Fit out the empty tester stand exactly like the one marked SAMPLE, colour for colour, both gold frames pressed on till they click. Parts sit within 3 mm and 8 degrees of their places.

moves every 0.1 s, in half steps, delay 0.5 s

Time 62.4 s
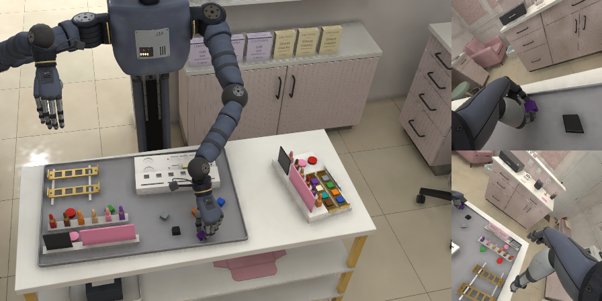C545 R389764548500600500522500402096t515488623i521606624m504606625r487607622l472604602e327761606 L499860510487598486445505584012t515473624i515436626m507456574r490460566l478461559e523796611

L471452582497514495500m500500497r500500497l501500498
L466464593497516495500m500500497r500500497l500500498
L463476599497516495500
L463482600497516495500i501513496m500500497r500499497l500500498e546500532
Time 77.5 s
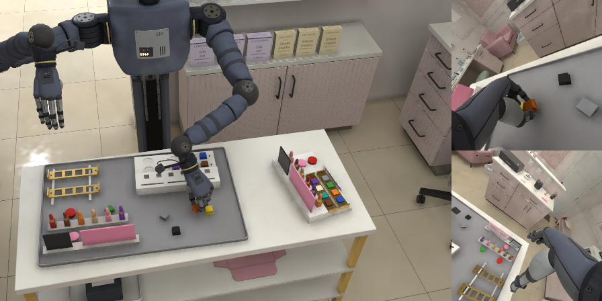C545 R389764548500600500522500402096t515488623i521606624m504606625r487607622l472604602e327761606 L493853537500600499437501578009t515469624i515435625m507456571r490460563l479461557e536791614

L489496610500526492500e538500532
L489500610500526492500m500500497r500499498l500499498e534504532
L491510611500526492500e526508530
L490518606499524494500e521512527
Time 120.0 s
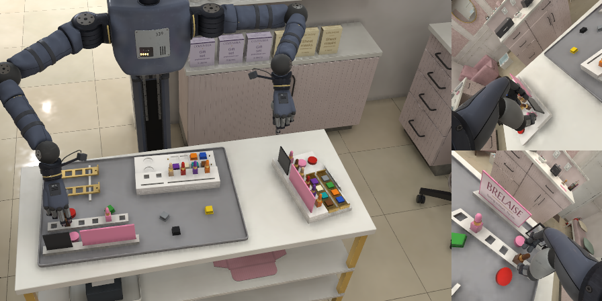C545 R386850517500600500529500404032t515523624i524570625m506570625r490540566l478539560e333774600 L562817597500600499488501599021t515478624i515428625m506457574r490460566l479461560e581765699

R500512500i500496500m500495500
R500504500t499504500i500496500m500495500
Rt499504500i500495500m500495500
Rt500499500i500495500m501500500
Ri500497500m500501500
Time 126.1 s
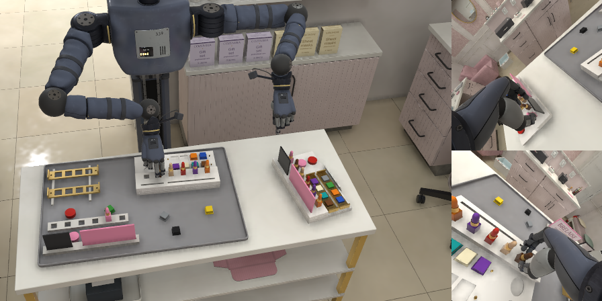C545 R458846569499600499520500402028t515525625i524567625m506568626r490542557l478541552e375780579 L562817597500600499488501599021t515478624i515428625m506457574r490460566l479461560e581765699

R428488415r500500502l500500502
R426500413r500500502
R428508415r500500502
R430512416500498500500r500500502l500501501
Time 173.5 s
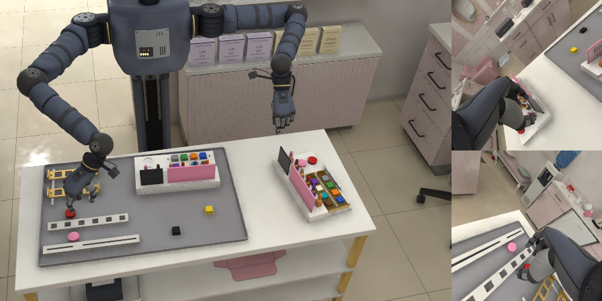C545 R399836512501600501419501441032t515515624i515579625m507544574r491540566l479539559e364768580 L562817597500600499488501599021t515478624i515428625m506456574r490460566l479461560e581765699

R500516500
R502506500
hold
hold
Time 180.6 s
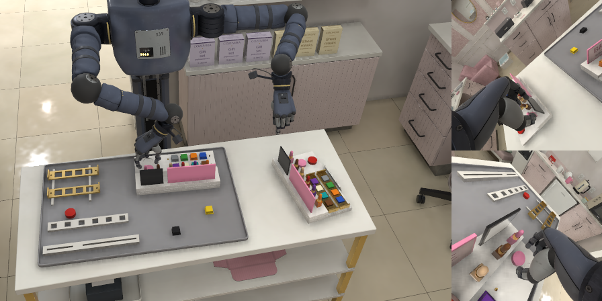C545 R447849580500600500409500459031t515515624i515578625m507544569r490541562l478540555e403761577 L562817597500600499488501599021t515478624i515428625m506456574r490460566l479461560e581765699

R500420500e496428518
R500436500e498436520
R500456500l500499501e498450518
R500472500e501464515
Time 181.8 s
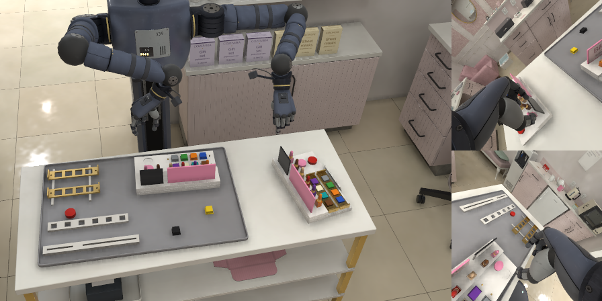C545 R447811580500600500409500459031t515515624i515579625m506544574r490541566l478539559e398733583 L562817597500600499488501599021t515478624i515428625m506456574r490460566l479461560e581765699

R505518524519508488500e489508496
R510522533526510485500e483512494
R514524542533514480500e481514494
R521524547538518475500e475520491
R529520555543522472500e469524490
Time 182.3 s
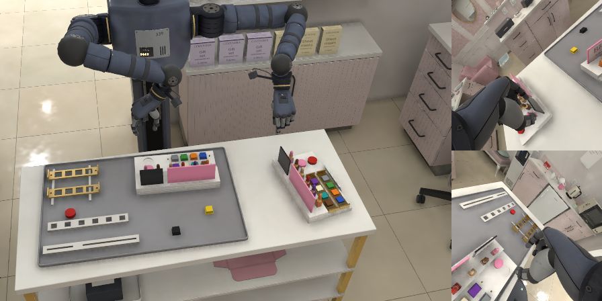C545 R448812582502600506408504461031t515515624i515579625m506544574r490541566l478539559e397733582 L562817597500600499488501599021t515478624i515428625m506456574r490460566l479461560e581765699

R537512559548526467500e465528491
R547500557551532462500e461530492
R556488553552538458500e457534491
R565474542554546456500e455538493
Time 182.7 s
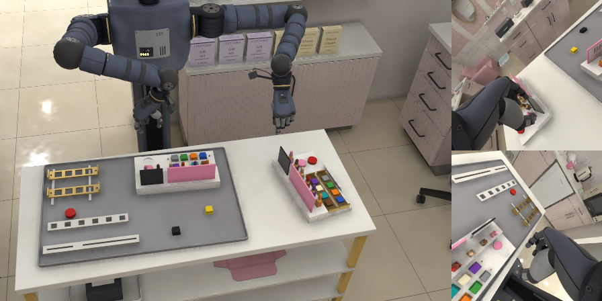C545 R451817591518595527407525474031t515515624i515579625m506544574r490541566l478539559e393736581 L562817597500600499488501599021t515478624i515428625m506456574r490460566l479461560e581765699

R570460525556554457500e448538495
R573450501555560454500e447544497
R574442470555568454500e443544500
R566438438554576458500e442544504
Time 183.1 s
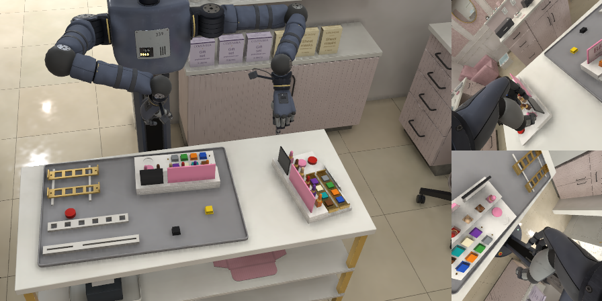C545 R463817604550571549416553509031t515515624i515579625m506544574r490541566l478539559e386743579 L562817597500600499488501599021t515478624i515428625m506456574r490460566l479461560e581765699

R551442404552584464500e439550508
R530454374551590470500e438548512
R505472348552594476500e438546516
R477494328551596482500e439546520 Le500500500
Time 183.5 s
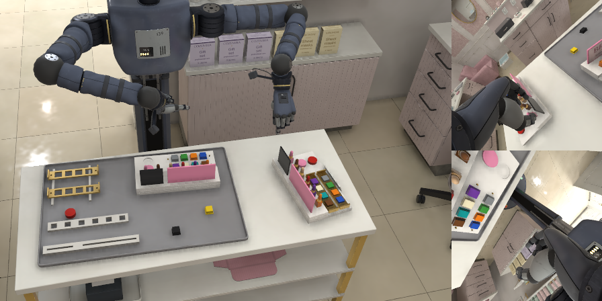C545 R480805605588530538452561563031t515515624i515579625m506544574r490541566l478539559e375751578 L562817597500600499488501599021t515478624i515428625m506456574r490460566l479461560e581765699

R446516317551598490500e440542522
R415536319551598498500e441542527
R388546330553596503500e443536529
R364556347554592507500
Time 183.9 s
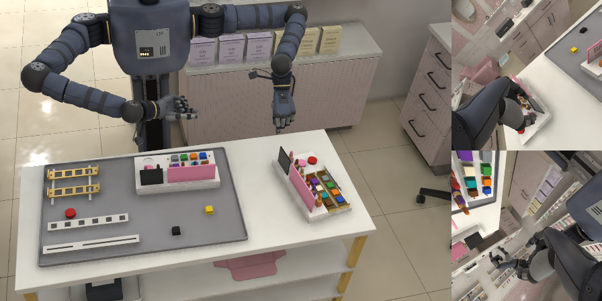C545 R488794577598504481517533593031t515515624i515579625m506544574r490541566l478539559e363760581 L562817597500600499488501599021t515478624i515428625m506456574r490460566l479461560e581764699

R349558370556588508500e448526532
R342550394556582508500e452526533
R341546422558574506500e457520532
R347536450558564504500e461516531
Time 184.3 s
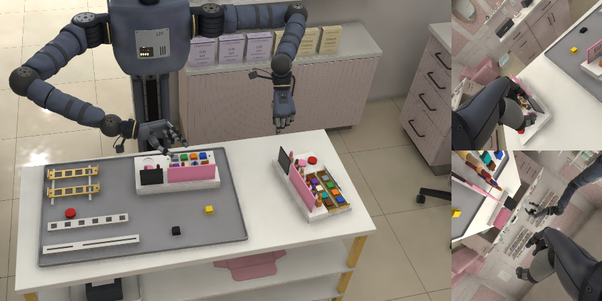C545 R470801537563521425577501564031t515515624i515579625m506544574r490541566l478539559e351767586 L562817597500600499488501599021t515478624i515428625m506456574r490460566l479461560e581764699

R357524472557556500500e463512531
R373512494556548497500e468504528
R389504512552540495500e472502525
R407496524549534492500e475500523
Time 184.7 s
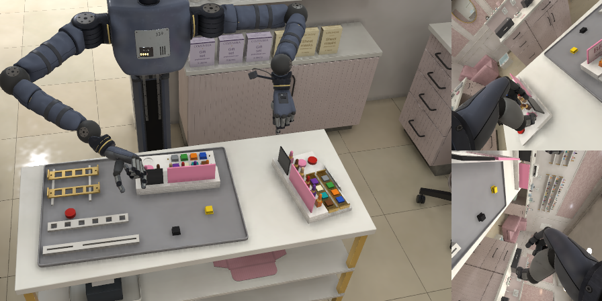C545 R435814513512558419599490507031t515515624i515579625m506544574r490541566l478539559e341772592 L562817597500600499488501599021t515478624i515428625m506456574r490460566l479461560e581765699

R422488531545526489500e477498522
R436482534541518488500e479502522
R449478536537514487500e484502517
R458478536533510489500e487498514
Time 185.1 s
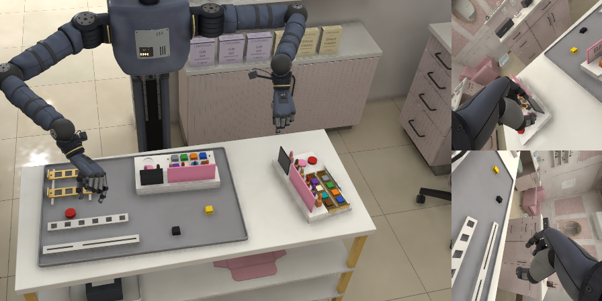C545 R407819512489586450595494468031t515515624i515579625m506544574r490541566l478539559e333773599 L562817597500600499488501599021t515478624i515428625m506456574r490460566l479461560e581765699

R467478532527506489500e487498516
R474478527520504490500
R481482523516502493500
R487488516511500494500
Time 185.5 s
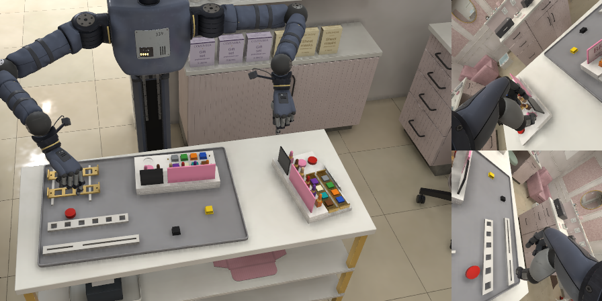C545 R392816521492598480588498453031t515515624i515579625m506544574r490541566l478539559e329773604 L562817597500600499488501599021t515478624i515428625m506456574r490460566l479461560e581765699

R494492509507500497500
hold
hold
hold
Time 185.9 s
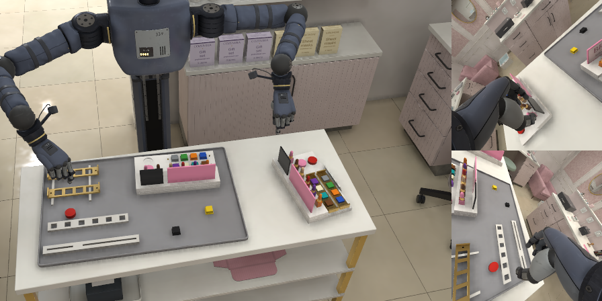C545 R386812528498600497586500449031t515515624i515579625m506544574r490541566l478539559e326773607 L562817597500600499488501599021t515478624i515428625m506456574r490460566l479461560e581765699

R500514500t500499500
R500530500
R500554500500500498500
R500574500
R500592500
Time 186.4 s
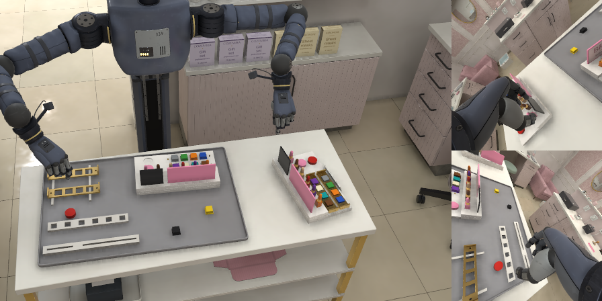C545 R386811529500600500586500449031t515515624i515579625m506544574r490541566l478539559e326772607 L562817597500600499488501599021t515478624i515428625m506456574r490460566l479461560e581765699

R500600500
R500604500
R500602500500500500500
R500590500
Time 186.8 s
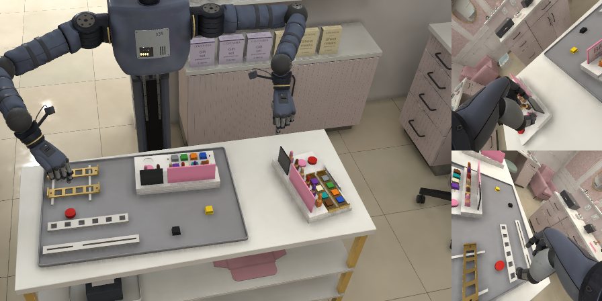C545 R386819529500600500586500449032t515514624i515579625m506544574r490541566l478539559e326776608 L562817597500600499488501599021t515478624i515428625m506456574r490460566l479461560e581765699

R500574500
R500552500
R500532500
R500514502
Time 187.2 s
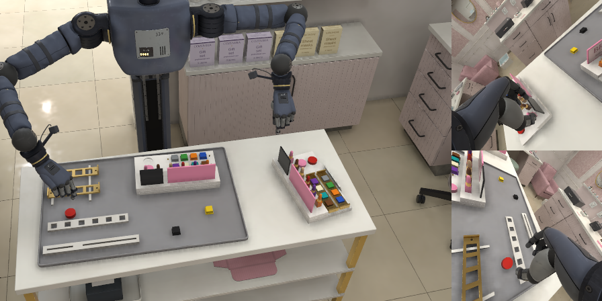C545 R386841529500600500586500450032t515514624i515579625m506544574r490541566l478539559e328783608 L562817597500600499488501599021t515478624i515428625m506456574r490460566l479461560e581765699

R500504500
hold
hold
R500512500t500504500i500496500
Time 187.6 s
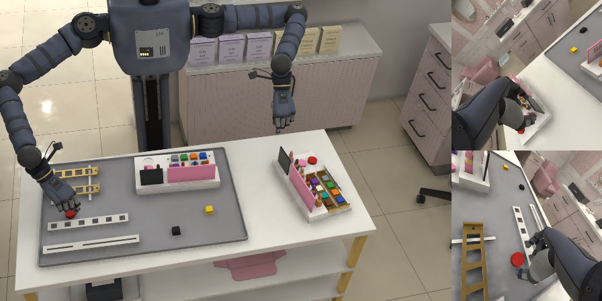C545 R386855529501600500586500450032t515514624i515579625m506544574r490541566l478539559e330788607 L562817597500600499488501599021t515478624i515428625m506456574r490460566l479461560e581765699

R500522500500500502500t500505500i500495500
R500522502t500505500i500495500
R500512502t500504500i500495500
R500504500t500504500i500495500
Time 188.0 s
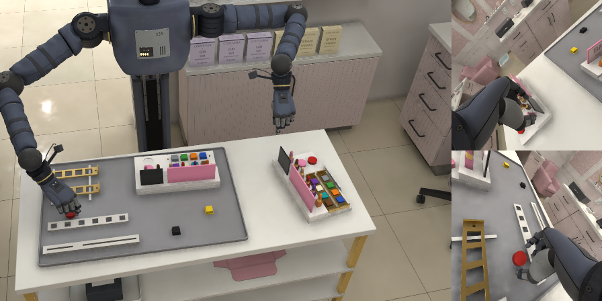C545 R386856529500600500586500450032t515514624i515579625m506544574r490541566l478539559e330788607 L562817597500600499488501599021t515478624i515428625m506456574r490460566l479461560e581765699

Ri500495500
Rt500503500i500495500
Rt500500501i500499500
R500492500t500504499i500496499m500500499
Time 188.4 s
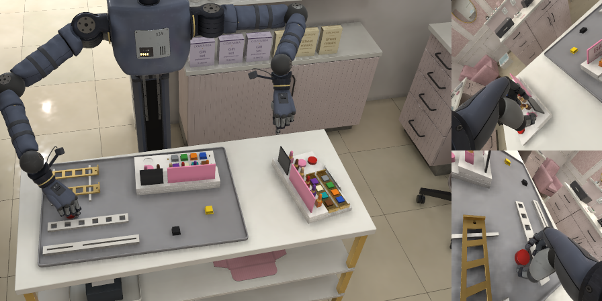C545 R386860529500600500586500450024t515519624i515573625m506544574r490541566l478539559e331790607 L562817597500600499488501599021t515478624i515428625m506456574r490460566l479461560e581765699

R500484502t500509498i501491498m500500497r500500497l501501498e496488497
R505474507t501513497i502488497e492482500
R515464515m500500497r500500497l501501497e486480507
R533462536498496500500t501513498i501487497m500500497r500500497e481478514
R552462556496494499500m500500497l500500498
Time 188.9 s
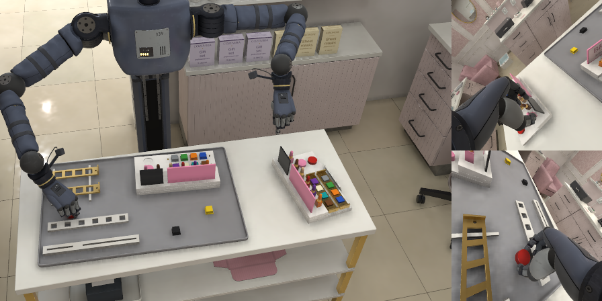C545 R386860529500600500586500450021t515521625i515570626m506544574r490541566l478539559e331790607 L562817597500600499488501599021t515478624i515428625m506456574r490460566l479461560e581765699

R565470569496494499500m500500497r500500497l500500498
R570480576496494499500m500500497l500500498
R570488576494494499500m500500497r500501497l500501498
R572494576494494499500
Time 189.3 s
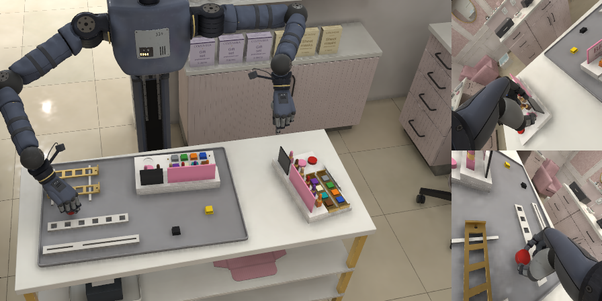C545 R388854531500600500586500450018t515523624i516569625m506544571r490541563l479540557e328786608 L562817597500600500488501599021t515478624i515428625m506456574r490460566l479461560e581765699

R572496576496494499500m500500497r500501498l500501498
R572494578496494499500
R572494578496494499500m500501498r500501498l500501498
R572496576496494499500
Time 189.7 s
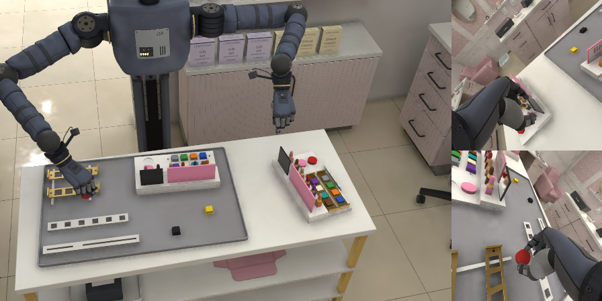C545 R402848546500600496589498454018t515523624i515569625m506544567r490540560l479540554e325783612 L562817597500600499488501599021t515478624i515428625m506456574r490460566l479461560e581765699

R572498576496494499500
R572500576494494499500
R572504576494494499500
R568510574494496499500e545548479
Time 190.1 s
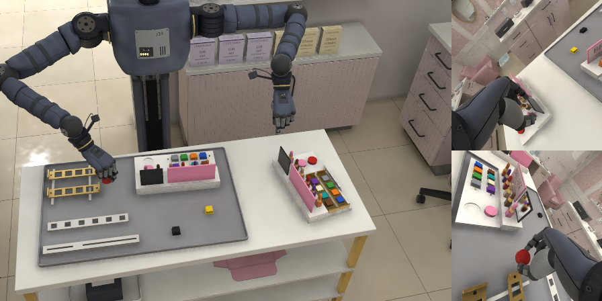C545 R418847563500600492591496458018t515523624i515569625m506544563r490542557l478541552e326786611 L562817597500600499488501599021t515478624i515428625m506456574r490460566l479461560e581765699

R558518563496496499500
R547526549498496500500
R527530528498496500500
R510528512
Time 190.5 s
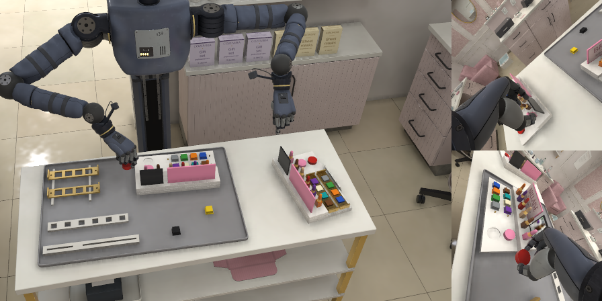C545 R433847579501599488592494462018t515523624i515569625m506545563r490542556l478542551e333795608 L562817597500600499488501599021t515478624i515428625m506456574r490460566l479461560e581765699

R499516504
hold
R500500500
hold
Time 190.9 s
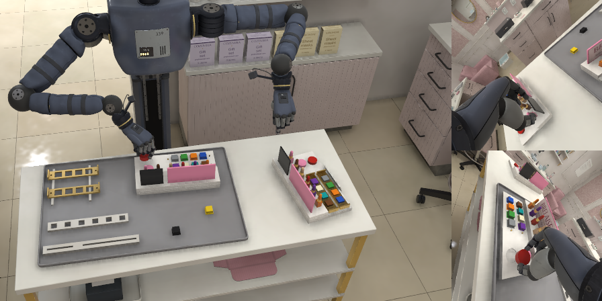C545 R445851591502599485593493465018t515523624i515569625m506545563r490542556l478542551e341804605 L562817597500600499488501599021t515478624i515428625m506456574r490460566l479461560e581765699

R500502500
R500508500500500498500
R500512500
R500510502498500498500
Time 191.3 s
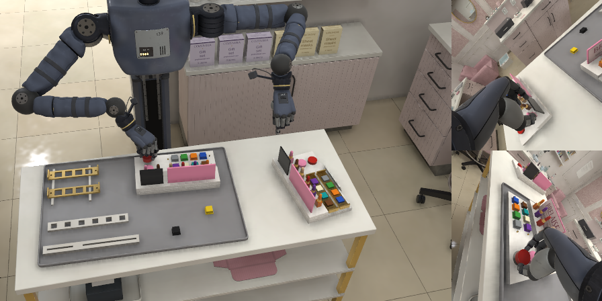C545 R445854592503599485594492466018t515523624i515569625m506545563r490542556l478542551e341805606 L562817597500600499488501599021t515478624i515428625m506456574r490460566l479461560e581765699

R500504502500500498500
R500502500508502500500
R501504494516502503500
R502504492520500504500
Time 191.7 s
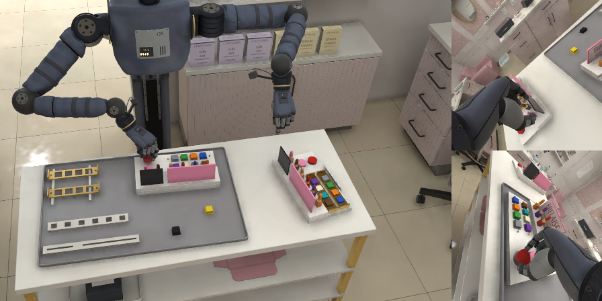C545 R446855592503599485594492466018t515523624i515569625m506545563r490542556l478542551e341806607 L562817597500600499488501599021t515478624i515428625m506456574r490460566l479461560e581765699

R502504492520498502500
R501502496514500501500
hold
R500502500500500500500
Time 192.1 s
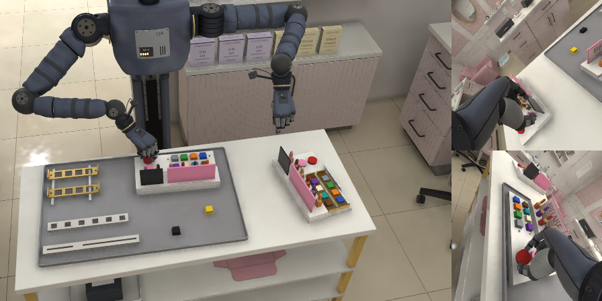C545 R446857592504599489593493465018t515523624i515569625m506545563r490542556l478542551e341805606 L562817597500600499488501599021t515478624i515428625m506456574r490460566l479461560e581765699

hold
Rt501510498i502491498 L498500500500502500500t500496500i500504500
R500500500t500503499i500497499 L486496499500504500500i500505500
Rt500499500i500501500 L470494496498508498500t500496500i500505500
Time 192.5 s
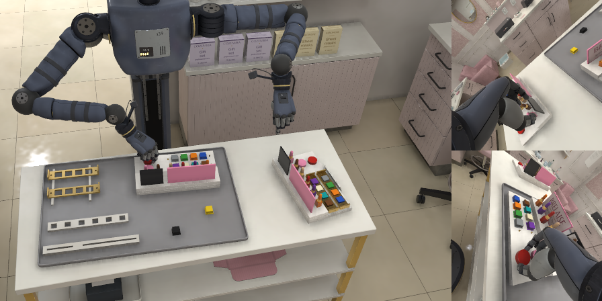C545 R446857591502600500593498464019t515523625i515568625m506545563r490542556l478542551e342803604 L562817597500600499488501599021t515478624i515428625m506456574r490460566l479461560e581765699

Rt500498500i500502500 L444500494495514495500t500496500i500505500
R500498500t500497500i500503500 L420508493493520494500t500499500i500501500
R500490500t500496500i500504500 L402514492491524494500t500496499i500505499r500500499l500500499
R498480500t500497500i500504500m500499505r500500503l501498502 L394518490491526494500t500498500i500501500r500501500l500499500
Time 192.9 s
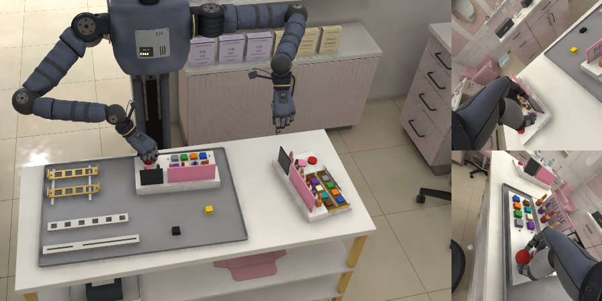C545 R446857591502600500593498464019t515523624i515569625m506545563r490542556l478542551e342803604 L561817597500600499489501599018t515476624i515430625m506456574r490460566l479461560e581765699

R488470498498498500500t500499500m500499506r500499504l500499503 L391524492491526492500t500497500i500504499r500500499
R473466492494496501500m500500506r500498507l501498506 L391524492491526492500t501493499i501508498m500500498r500500498l500500498
R444470486488490500500m500500506l500499503 L391524492491528494500t500501500i500499500m500500501r500500501l500501500e499506418
R416480480484486497500m500500505r500499504l501498503 L391524492491528494500t500502501m500500501r500500501
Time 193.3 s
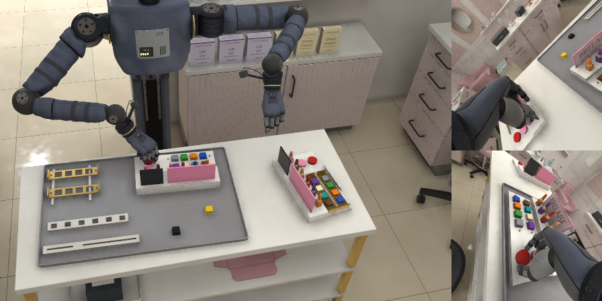C545 R446857591502600500593498464023t515520624i515572625m506545563r490542556l478542551e342803604 L548817596503600495500505600012t515472624i515434626m506456574r490460566l479461560e582765694

R401490477482484496500l500499503 L391522492489528492500l500500501
R397496476482484496500m500500502r500500502 L389524493489526492500
R397500476482484496500 L392524490491526494500e469528393
R401502475482484498500 L396524491491526494500e460528396
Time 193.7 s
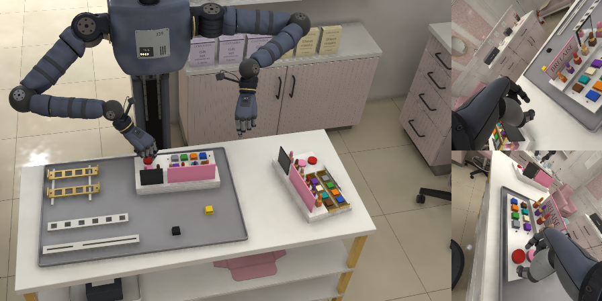C545 R442851590502600497594497467026t515518624i515575625m506544569r490540562l479540556e336797606 L525822594507599488520510597004t516467623i516441624m506456573r490460564l479461559e582767679

R409504477482486498500 L404522492491524494500
R415504478484486497500 L409520493491524494500
R418504481484486497500 L418518493493522494500
R424502482486488499500 L424518494493520494500
